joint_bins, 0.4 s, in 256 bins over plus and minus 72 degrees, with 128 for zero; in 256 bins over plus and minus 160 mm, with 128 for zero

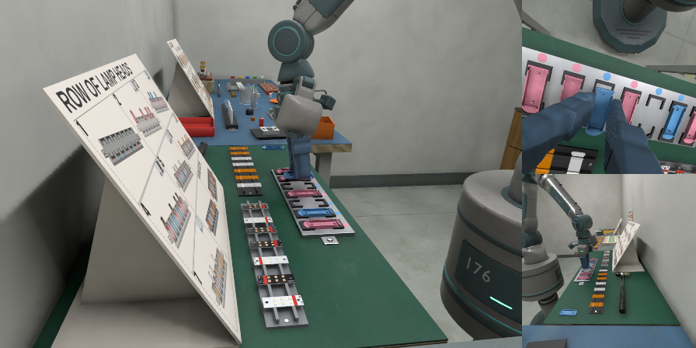R joints 38 27 111 6 50 -27, 410 -267 45, -7 16 -98, 27 95 14, 19. Torso joints 76. Base. Camera 783 357 310, -39 -85 -35, -91 40 2

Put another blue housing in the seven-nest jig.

128 129 129 129 125 127 48 128 128 128 128
